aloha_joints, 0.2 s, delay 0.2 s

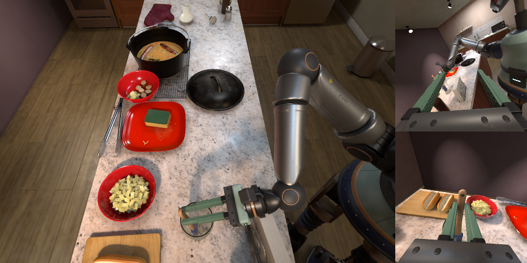R joints -22 128 15 123 -143 72 113, 515 -455 1130, 73 -61 -31, -64 -76 0, 17. L joints 66 22 -22 86 -48 90 -61, 392 47 1260, -41 -91 -7, -84 40 -36, 80. Torso joints 332. Camera 581 -348 1655, -40 -40 -83, -69 72 -2
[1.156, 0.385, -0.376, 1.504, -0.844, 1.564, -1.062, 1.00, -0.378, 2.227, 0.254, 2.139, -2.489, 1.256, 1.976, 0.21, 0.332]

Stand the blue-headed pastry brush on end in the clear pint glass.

[1.158, 0.385, -0.376, 1.502, -0.843, 1.565, -1.061, 1.00, -0.410, 2.234, 0.239, 2.144, -2.522, 1.255, 2.022, 0.01, 0.332]
